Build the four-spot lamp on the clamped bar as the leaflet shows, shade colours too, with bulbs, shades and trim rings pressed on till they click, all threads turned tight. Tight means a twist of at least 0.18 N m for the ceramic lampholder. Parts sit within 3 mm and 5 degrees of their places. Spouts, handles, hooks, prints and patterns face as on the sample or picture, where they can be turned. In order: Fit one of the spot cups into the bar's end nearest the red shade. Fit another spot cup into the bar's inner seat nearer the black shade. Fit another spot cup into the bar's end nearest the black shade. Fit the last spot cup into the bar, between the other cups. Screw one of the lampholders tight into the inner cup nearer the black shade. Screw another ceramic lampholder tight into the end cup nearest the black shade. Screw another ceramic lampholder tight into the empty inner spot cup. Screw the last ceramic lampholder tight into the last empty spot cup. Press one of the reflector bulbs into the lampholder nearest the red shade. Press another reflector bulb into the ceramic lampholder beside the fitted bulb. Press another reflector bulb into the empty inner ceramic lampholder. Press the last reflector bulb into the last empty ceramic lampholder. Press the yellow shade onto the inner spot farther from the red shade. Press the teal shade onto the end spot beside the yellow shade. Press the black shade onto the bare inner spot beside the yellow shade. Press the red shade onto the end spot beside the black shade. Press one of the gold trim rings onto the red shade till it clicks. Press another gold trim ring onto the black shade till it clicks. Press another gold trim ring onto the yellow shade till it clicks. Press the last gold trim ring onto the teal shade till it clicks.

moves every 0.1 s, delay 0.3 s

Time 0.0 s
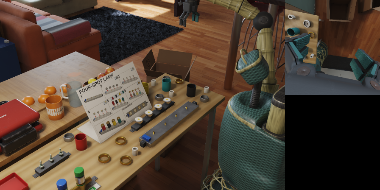C533 R576692771500600500573500569112e679673724

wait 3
Re502496501
Re504492502
R500500499e504491502
R500501499e504490502
Re505489502
Re506487503
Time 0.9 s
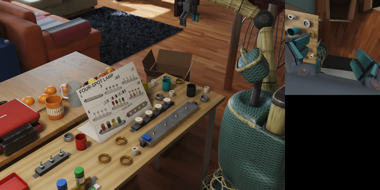C533 R576693771500600500573500569112e681670724

Re506485503
Re506484503
Re506483504
Re506482504
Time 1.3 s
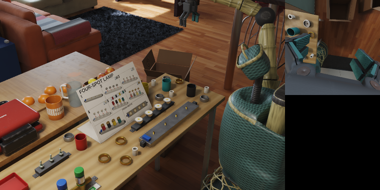C533 R576693772500600500573500569112e683664725

Re506481504
Re506482504
Re505482504
Re505482504
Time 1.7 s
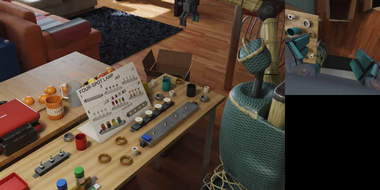C533 R575693771500600500573500569112e685657727

Re504482504
Re504483504
Re503483504
Re503483504
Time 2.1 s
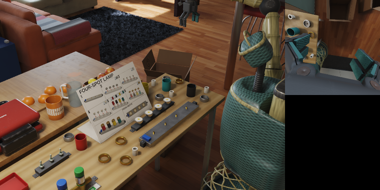C533 R576693771500600500573500569112e687649729

Re503483504
Re503483505
Re503483505
Re502482504
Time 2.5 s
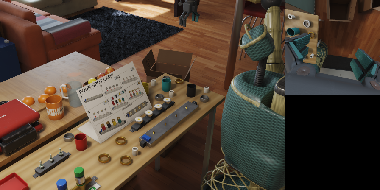C533 R575693771500600500573500569112e688641730

R500499499e502482504
Re502485504
Re501489503
Re501492502
